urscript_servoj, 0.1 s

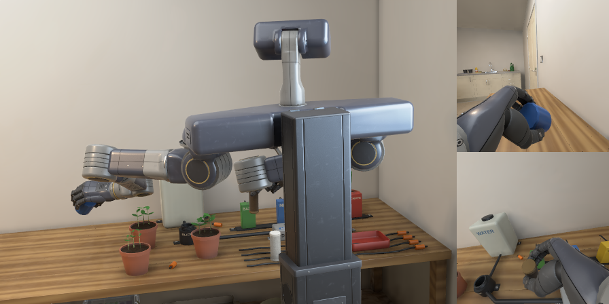R joints -65 77 102 107 -15 -69 -23, 555 -40 167, 27 71 -65, 94 -35 0, 27, tips 15 25 124, 24 65 125, 6 67 125, -10 42 55, -22 42 51. L joints 52 88 -116 76 14 -75 152, 640 502 173, 67 35 -66, 1 -89 -45, 47, tips 15 -17 124, 21 -78 125, 4 -79 125, -13 -71 121, -28 -73 109. Torso joints 616. Base. Camera -1425 520 754, 95 -23 -21, -25 -97 -5
servoj([-1.1299, 1.3464, 1.7767, 1.8651, -0.2550, -1.1974, -0.4009]) # right
rq_move(185) # right
set_thumb([0.015, 0.025, 0.124]) # right
set_index([0.024, 0.065, 0.125]) # right
set_middle([0.006, 0.067, 0.125]) # right
set_ring([-0.010, 0.042, 0.055]) # right
set_little([-0.022, 0.042, 0.051]) # right
servoj([0.9108, 1.5299, -2.0223, 1.3282, 0.2359, -1.3172, 2.6457]) # left
rq_move(131) # left
set_thumb([0.015, -0.017, 0.124]) # left
set_index([0.021, -0.078, 0.125]) # left
set_middle([0.004, -0.079, 0.125]) # left
set_ring([-0.013, -0.071, 0.121]) # left
set_little([-0.028, -0.073, 0.109]) # left
set_torso([0.616])
set_base([0.000, 0.000, 0.0000])

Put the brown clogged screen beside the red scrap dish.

servoj([-1.0932, 1.3200, 1.8047, 1.9763, -0.2176, -1.2770, -0.4204]) # right
rq_move(224) # right
set_thumb([0.017, 0.042, 0.120]) # right
set_index([0.023, 0.057, 0.123]) # right
set_middle([0.006, 0.060, 0.123]) # right
set_ring([-0.010, 0.042, 0.056]) # right
set_little([-0.021, 0.042, 0.051]) # right
rq_move(170) # left
set_thumb([0.018, -0.052, 0.114]) # left
set_index([0.020, -0.059, 0.121]) # left
set_middle([0.005, -0.064, 0.121]) # left
set_base([0.000, 0.000, 0.0002])
